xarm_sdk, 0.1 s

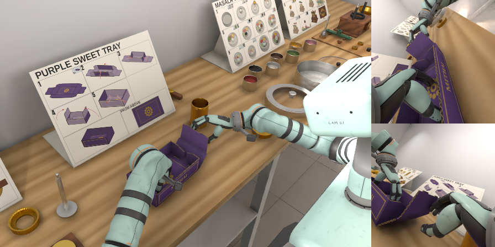R 549 -119 53, 31 63 -72, 73 34 60, 31, tips 13 17 104, 18 61 105, 3 61 105. L 519 62 14, 6 2 -100, -47 89 -1, 71, tips 12 3 104, 16 -80 105, 2 -80 105. Base. Camera 45 518 784, 51 -58 -64, -73 -69 4
right.set_servo_cartesian([549.1, -119.5, 53.3, 140.0, -20.5, 131.2])
right.set_gripper_position(327)
right.move_thumb(12.5, 17.1, 104.3)
right.move_index(17.7, 60.6, 105.0)
right.move_middle(3.5, 60.9, 105.3)
left.set_servo_cartesian([519.2, 61.8, 13.7, -179.4, 3.4, -152.2])
left.set_gripper_position(747)
left.move_thumb(11.7, 3.2, 104.1)
left.move_index(16.4, -80.2, 105.1)
left.move_middle(2.4, -80.2, 104.7)
base.move(0.0, 0.0, 0.0)

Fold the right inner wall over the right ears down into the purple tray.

right.set_servo_cartesian([549.9, -105.5, 42.0, 139.5, -23.1, 125.4])
right.set_gripper_position(330)
right.move_thumb(12.8, 16.9, 104.2)
left.set_servo_cartesian([518.8, 62.3, 1.3, -179.9, 3.1, -152.5])
left.set_gripper_position(727)
left.move_thumb(13.0, 1.5, 104.5)
left.move_index(17.8, -79.4, 105.5)
left.move_middle(3.3, -80.2, 105.6)
base.move(0.0, -0.1, 0.0)
